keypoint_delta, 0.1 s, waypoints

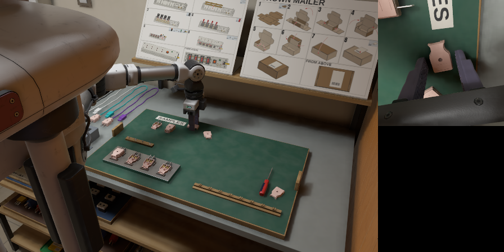R 17 672 1072, 1 100 0, 33 0 94, 40. Base. Camera 1505, 0 54 84, 100 0 0

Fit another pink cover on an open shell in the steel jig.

R500499500507501521492501479 B500500500
